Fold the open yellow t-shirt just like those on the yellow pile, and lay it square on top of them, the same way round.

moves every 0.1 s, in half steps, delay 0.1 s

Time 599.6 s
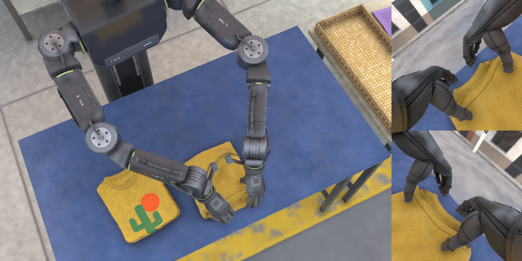C565 R512864354504598520570511430071t512497605i518580605m503580606r490581602l476581589e424803390 L531864365480598505474489596071t512502604i517419605m504419605r490419602l477421590e536795457

R497528503 L497528503
R497522503 L499522501
R496514501 L499514501
R497508503 L497508503
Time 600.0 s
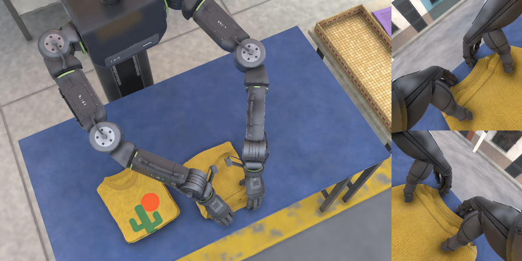C565 R512869354504598520570511430071t512497605i518580605m503580606r490581602l476581589e426805392 L531869365480598505474490596071t512503604i517419605m504419605r490419602l477421590e534797456

hold
hold
Rt500501500 Lm500501500
Rm500501500
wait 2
R496500504t500502500i500498500m500498500r500498500l500498501 L496500504t500498500i500502500m500503501r500502500l500503501
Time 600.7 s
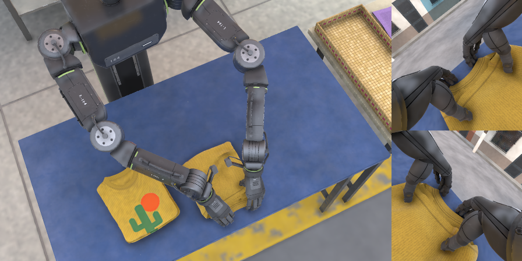C565 R512869354505598520570511430070t513498605i518580605m503580605r490581602l476581589e426806393 L531869365480598505474490596071t512503604i517419605m503419605r490419602l477420590e534798456

R493500507t500504500i500495500m500495500r500495500l501496502 L496500507t500495500i500505500m500506500r500504500l500505502
R491502508501500501500t500504500i500495500 L496502510i500505500r500504500l500506501
R490502507t500504500i500495500m500495500r500495500l500496502 L494502511503500500500t500495500i500505500r500504500l499505500
R490502507503500503500t500504500i500495500m500495500r500495500l500497501 L494500511504500501500t500495500i500505500m500506501r500504500
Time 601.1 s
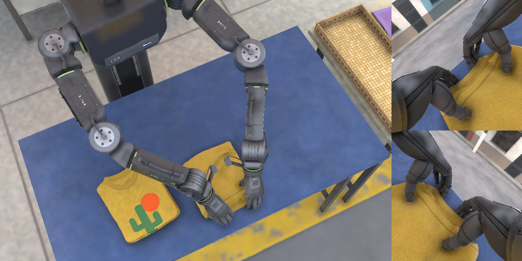C565 R511869355504598520570511430063t513501605i518576605m503578605r490576602l477578591e425806392 L531870365481598505474490596064t513499604i517424605m504422605r490422602l477427592e534798456

R491502508t500504500i500495500r500495500l500496501e500494497 L494500511t500495500i500505500r500505500l500504500
R491502508504500501500t500504500i500495500m500495501r500495500l500495500 L496502510504502501500t500495500i500505500r500505500l500505500
R490502510506498503500t500504500i500495500m500495501r500495500l500497500 L497502511504502501500t500495500i500505500m500505500r500505500l500506500
R490502510t500504500i500495500r500495500l499500499 L496504513506500503500t500495500i500505500r500505500l500505500
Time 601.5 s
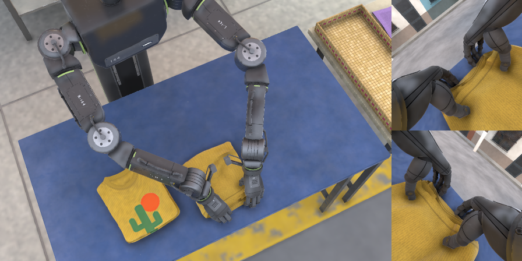C565 R510869356504598521570512430056t513505605i518570605m504578605r490570602l478570593e424805391 L530869367480598507475488596055t512494604i517430605m504423605r490428602l477433592e535797457

R490504510504498504500t500504500i500495500r500495500l499502498 L496504513507500501500t500495500i500505500r500505500l500505500
R490504510506500506500t500504500i500495500m500495500r500495500 L496504513507500501500t500495500i500505500m500505500r500505500l500505500
R490504510506500506500t499504500i500495500r500495500 L494504511507502501500t500496500i500505500r500505500l500505500
R490506510507500507500t499504500i500495500m499499500r500495500l500498499 L496504513508502503500t500496500i500505500r500505500l500505500
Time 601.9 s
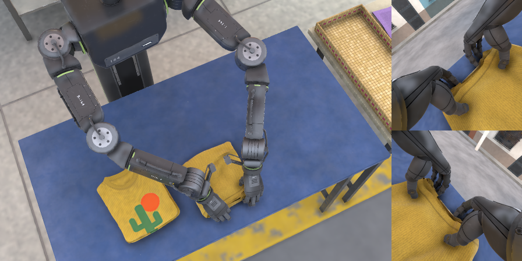C565 R509869357502597522571515431049t513510605i518564605m504579605r490565602l477569592e424805391 L530869368480597509475486596046t512489604i517436605m504424605r490434602l477439592e535797457

R490506510507498507500t500504500i500495500r500495500l500495500 L494504511508500503500t500496500i500505500r500505500l500505500
R490506510508498509500t500504500i500495500r500495500l500494500 L496504513510500504500t500496500i500505500m499505501r500505500l500505500
R490506510508498509500t500504500i500495500m500498501r500495500l500494500 L496504513511502503500t500496500i500505500r500505500l500505500
R490508510510500510500t500504500i500495500r500494500l500494500 L497506511513502504500t500496500i500505500m499500501r500505500l500505500
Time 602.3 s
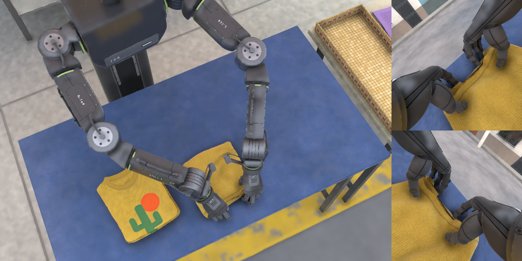C565 R508869357499597525571518432044t513514605i518558605m504583604r490559602l477565592e424804391 L530869369478597513476482595040t512484605i517441605m504424605r490440602l477445592e535797457

R490508510511498511500t500504500i500494500m500497502r500494500l500494500 L496508513516502504500t500496500i500506500r500506500l500505500
R490510510514498511500t500504500i500494500r500494500l500495500 L496508513516502504500t500496500i500506500m500501501r500506500l500505500
R489510511514498511500t500504500i500494500m499496502r500494500l500495500 L496510513516502504500t500495500i500506500m500501501r500506500l500505500
Rt500504500i500494500m499496502r500494500l500495500 L496512510513502504500t500495500i500507500m500502501r500506500l500505500
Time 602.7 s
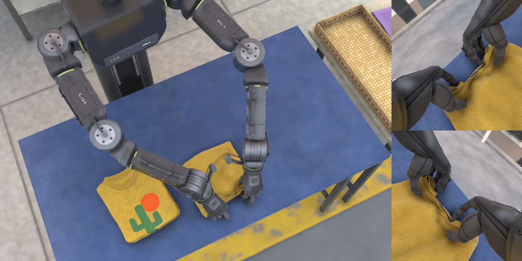C565 R508868358495596529571524434039t513519605i518552606m504588603r490552603l477558592e427803392 L529868370477596519478476595035t513480605i518447606m504420604r490447602l477451592e534797455

Rt500504500i500493500r500494499l500495500 Lt500495500i500507499m500502501r500506500l500505500
Rt499505500i500493500r500494499l500495500 Lt500496500i500507499r500506500l500505500
Rt499505500i500492499m500494503r500494499l500495500 L497512508507500501500t500495500i500507500r500506500l500505500
Rt499505500i500492498r500495500l500495500 Lt500495500r500506500
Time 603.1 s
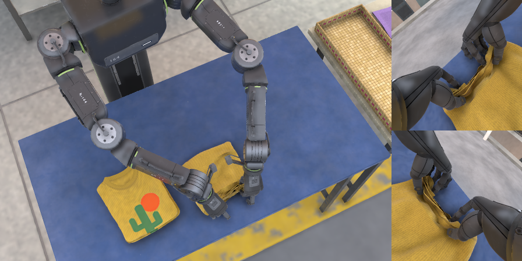C565 R507868358494595530571526434033t513523605i518546606m503590602r490546602l476551592e428803392 L529868371476595521478474594028t513475605i518453606m503418603r490454603l476458592e533797454

Rt500506500r500495500l500495500 Lt500494500i500507499r500506499
Rt500507499r500494500l501495500 Lt500493499i500508497r500506499
Rt500508499l501495500 Lt500491499i499504499
Rl500495500 Lt501487496i499508497m500505502r500491500l499493501
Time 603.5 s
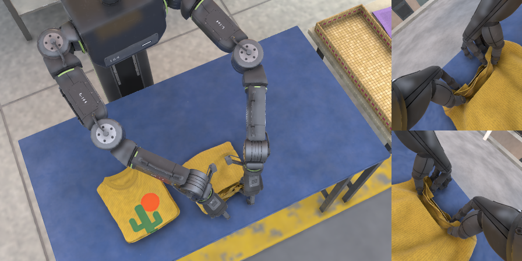C565 R507868358494595530571526434028t513525605i519541605m504590602r489541603l477545592e428803392 L529868371477595521478473594025t513474606i519457606m504418603r489459603l476460592e533797454

Rt501519493i498488495m500490503r501515499l499509500 Lt503470488i497516493m500511502r500486499l501484500
Rt504534483i496480490m500484503r501514499l500513500 Lt506458475i497526486m500516501r500488499
Rt506543472i496473484m500479502 Lt507458471i495528484m500518500l501491499
Rm500480502 L497512508t507460472r500499500
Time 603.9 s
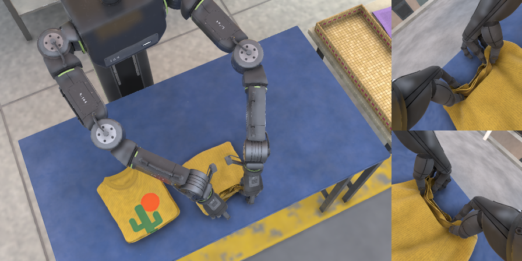C565 R507868358494595530571526434023t512530604i516542605m504589603r490553603l476553592e428803392 L529868371476595522478473594016t512468604i519454607m504426604r489446602l477446592e533797454

Rt508539474 Lt507460473i495531483m500507500r500502500l500501500
R491512508506500506500t510534476i495474484m499487501r500499499 Lt508460473m500504500r500503500l500502500
Rt511530479m499491501r500496499l500498500 Lr500504500
Rt511531479 Lt508459472m500503500l500502500
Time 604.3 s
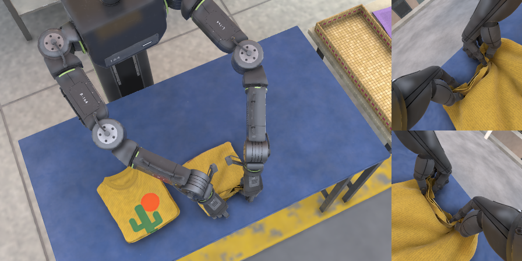C565 R508869359492595531570527434003t507541600i519540605m504573603r490556603l477556592e428803393 L529869371476594523478472593009t512466604i519453607m504436604r489447602l477446592e533797454

Rm500494501l500497500 Lr501504500l500502500
Rt511531479r500495499 Lt508458471m500503499l500502500
Rt511531478m500496500r500493497l500497500
Rr501492497
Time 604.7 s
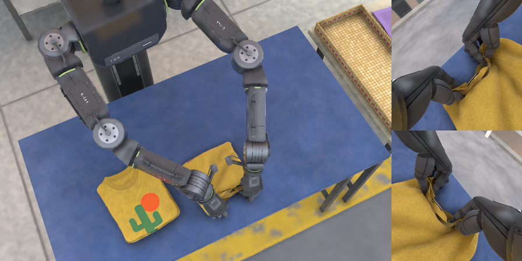C565 R507869359492594532570528435000t507543600i519541605m504567604r489556603l477553592e429803393 L529869371476594523478471593008t512466604i519453607m504437604r489448603l477449592e533797454

Lr500503499l500501500
Rt512531478r501494498l500499500 Lm500502500
Rm500499500
Rl500499500
Rm500498500
R493504501499500499500t511531477 L499506504496500499500
R493504501496500496500 L499504504493498499500
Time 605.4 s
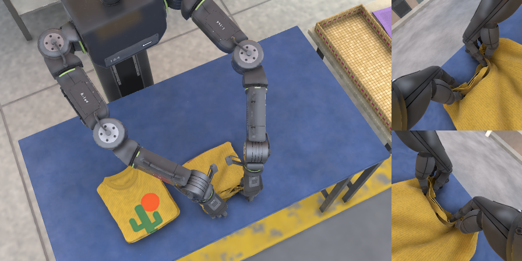C565 R507869359491594533570529435000t507544601i519543606m504565604r490555602l476550592e429803393 L529869371476594523478471593008t512465604i519452607m504437604r489448603l477450592e533797454

R493502501493502493500l500499500 L499504504490498496500
R493502501492502491500 L499504504490498496500
R493502501490502490500 L499502504487498496500
R493502501490502490500 L499502504487498496500
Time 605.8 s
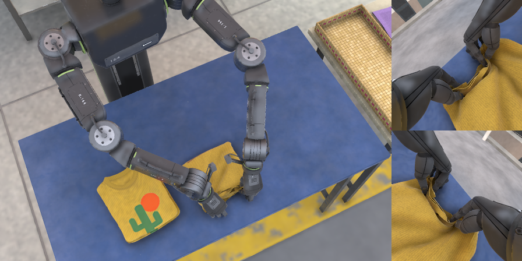C565 R507869359495595530570524433000t507544601i519543606m504565604r489555602l476550592e425804391 L529869371477596518477476594008t512465604i519452607m504437604r489448603l477450592e535797456

R494500500492502491500 L499502504487498496500
R496500501492502491500 L500502503487498496500
L500502503e507496507
L499502501
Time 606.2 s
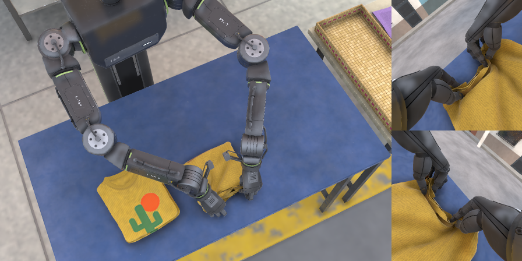C565 R507869359500597524571517431000t507545600i519543606m504565604r489555602l476550592e421805389 L529869372479597511475484596008t512465604i519452607m504437604r489448603l477450592e538797459

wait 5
Li494533482
hold
hold
Lt507458471
hold
hold
Lr500503499
Lm500503499
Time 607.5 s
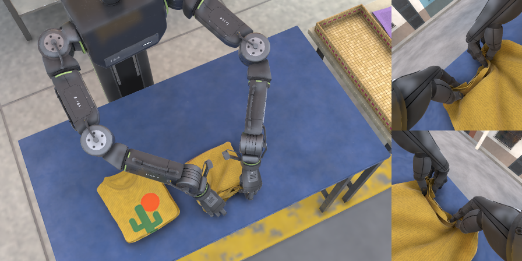C565 R507869360502597523571515431000t507545600i519542606m504565604r489555602l476550592e420805389 L529869371479597509475486596008t512465605i520452607m504438604r489449603l477450592e538796460

R496500499 L499502501
R496496499 L499500501
R496492499 L499496501
R496490499 L500492503
R494484500 L500486503
R494480500 L500480503
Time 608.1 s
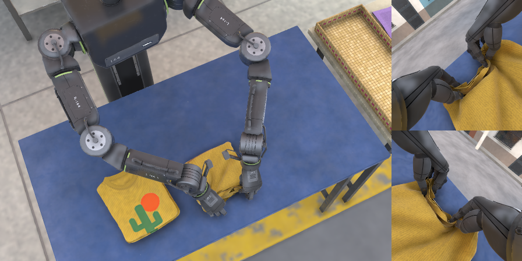C565 R507868359502597523571515431000t507545600i519542606m504565604r489555602l476550592e419805388 L529868372479597509475485596007t512464604i520452607m504438603r489449603l477450592e539795460

R496476501t512530477 L499478504
R496474501 L497476503l500501500
R496474501 L499476504
R496474501 L499476504
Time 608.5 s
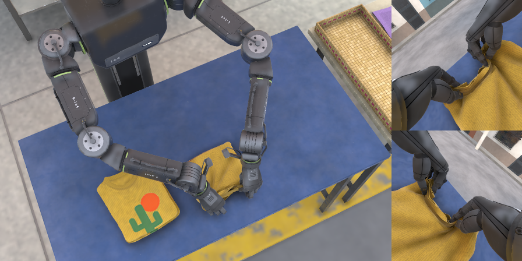C565 R507864360502597523571515431000t507545600i519542606m504565604r489555602l476550592e418804387 L529864372479597509475486596006t512464604i520451607m504439603r489450603l477450592e540793461

R496476501 L499478504
R497478500 L500480503
R497482500 L500482503r500502500
R497486500 L500486503
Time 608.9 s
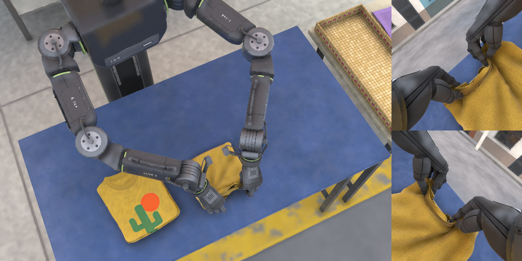C565 R507861360502597523571515431000t507545600i519542606m504565604r489555602l476550592e417802386 L529861372479597509475486596006t512464604i520451607m504439603r489450603l477451592e541792462

R496490499 L499490501
hold
L499496501
hold
hold
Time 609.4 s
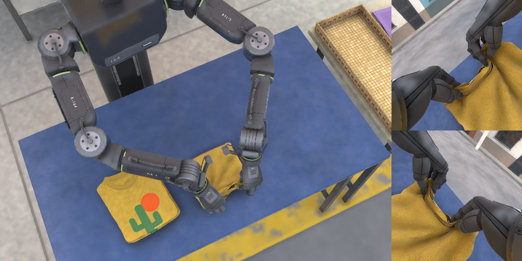C565 R507860360502597523571515431000t507545600i519542606m504565604r489555602l476550592e417802386 L529860372479597509475486596006t512464604i520451607m504439603r489450603l477451592e541791462

R496486504497502497500 L497486506496500499500
R493474507494502494500e483486489 L497474508492500497500
R490456510490502490500 L496458513487498496500
R489442511489502489500 L493444516484496496500
R489426514483504486500 L491426517480496494500e528464540
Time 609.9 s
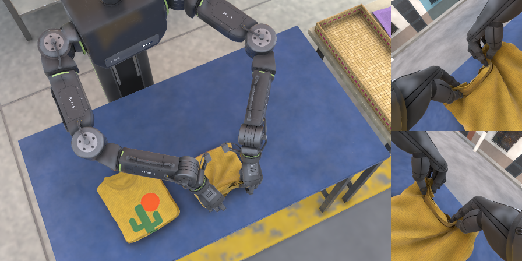C565 R506856360505598521570511430000t507545600i519542606m504565604r489555602l476550592e414800384 L529857373480598505474490596006t512464604i520451607m504439603r489450603l477451592e543789464

R487412515482504484500 L490412518476496493500e529460544
R487400515480504480500 L490400518473496493500e528460545
R486394514479504479500 L490396518472496491500
R484390513478506477500 L490392515472496491500
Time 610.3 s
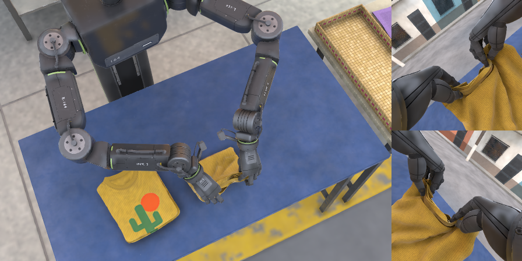C565 R505843362514599510569498428000t507545600i519542606m504565604r489555602l476550592e407796381 L527843375484598492472503596006t512463604i520451607m504439603r489450603l477451592e548783472

R484390510479506479500 L489390511472494491500
R483394506480506480500 L486392506472494491500r501502499
R479396498482504481500e466466488 L480396500473496493500e508474517
R463400488483504483500e455464488 L468400490476496493500e499472499
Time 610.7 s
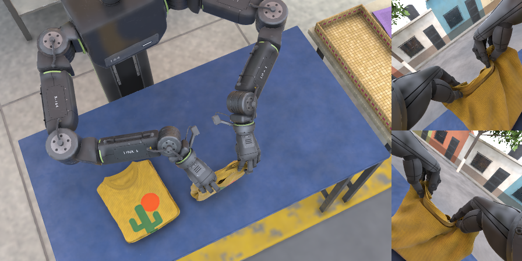C565 R503825364526597497565480427000t507546600i519542606m504565604r489555602l476550592e400791378 L526825376489596476469520593006t512463604i520451607m504439603r489451603l477451592e551779478

R448404478486502486500 L451404481480498494500
R434420470487502487500t512529478 L435418471483498494500
R424438463490502490500 L427436466484498496500
R418458457493502493500 L420458458
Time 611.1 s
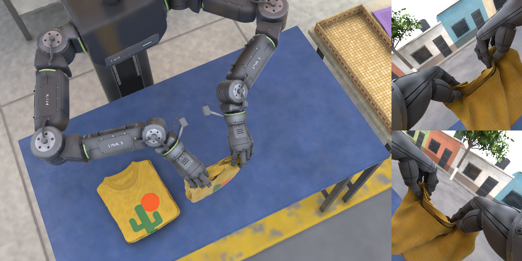C565 R497809360535593488562468428000t506546600i519542605m504565604r489555602l476550592e391785377 L519809373493593464469533589006t512463604i520450607m504439603r490451603l477451592e551774477

R414472453 L415470454e460488425
R411480450497500497500e414486509 L411478450497500500500e452488420
R406484447e409484514 L407484448e445490416
R403488447 L403488447497500500500e440494419
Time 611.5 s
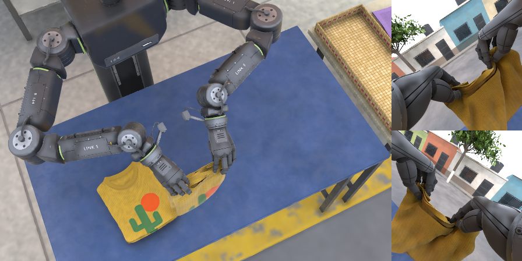C565 R483803352538591485560463429000t506546600i519542605m504565604r489555602l476550592e377784377 L505803365495591460468537587006t512462604i520450608m504439603r490451603l477451592e545772465

R403492447 L403492447
R407496448 L408496450
R413498451 L414498453499500499500
R421500457 L421500460
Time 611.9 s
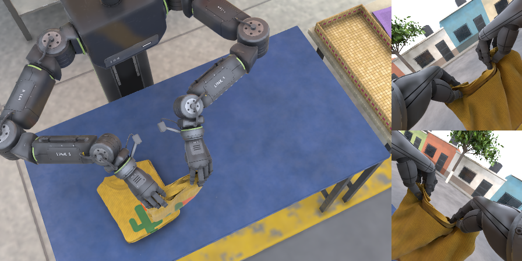C565 R467802343538591484560463429000t506546600i519542605m504565604r489555602l476550592e362782381 L489802356495591459468537587006t512462604i520450608m504439603r490451603l477451592e534772452

R430500463 L428502464
R438502468e460490520 L439502470e444502457
R446502474 L448504473e449498466
R456504478e474492514 L458504480
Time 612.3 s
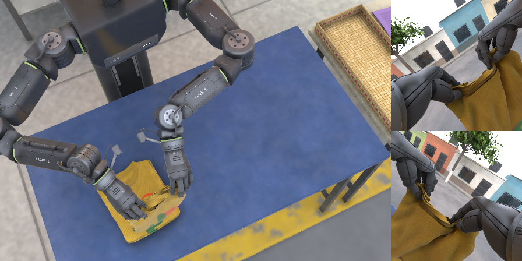C565 R454802336538591484560463429000t506546600i519542605m504565604r489555602l476550592e353781385 L476802349495591459468538587006t512462604i520450608m504439603r490451603l477451592e524772443

R463508483 L465508484
R468514487 L469514486
R470524490500500503500 L472526488501500501500
R477530494 L479532493
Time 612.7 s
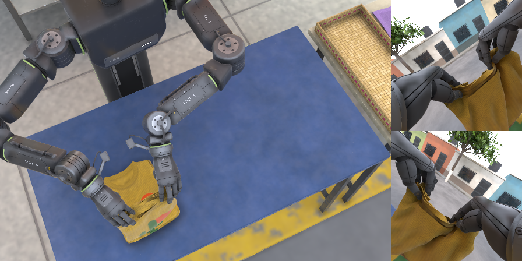C565 R447804332538591484560463429000t506546600i519542605m504565604r489555602l476550592e348780388 L469804345495591459468538587006t512462604i520450608m504439603r490451603l477451592e517772439

R483534500503500503500 L483536500503500500500
R484538513 L487540513503500500500
R483540525 L484542527
R479542538501500501500 L480544539501502501500
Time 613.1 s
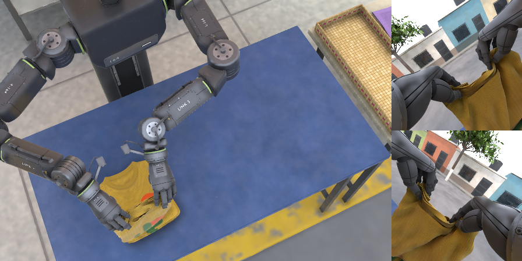C565 R443810332537592485560464428000t506546600i519542605m504565604r489555602l476550592e346781389 L466810344495592460468536587006t512462604i520450608m504439603r490451603l477451592e514775437

R474544548503500503500 L476546549504502501500
R471544556 L473546555
R468546559503498503500 L471544559
R467544561 L468544562503500500500e503522503
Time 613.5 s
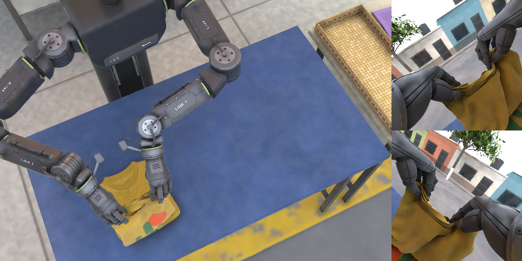C565 R439817338536592486560466428000t506546600i519542605m504565604r489555602l476550592e341783393 L461817351494592461468535588006t512462604i520450608m504439603r490451603l477451592e515780438

R466544562503498503500 L467544561504500501500e503518503
R467544561 L468544559
R470544558504500504500 L471542554504502501500
R474540551 L476540549504502501500
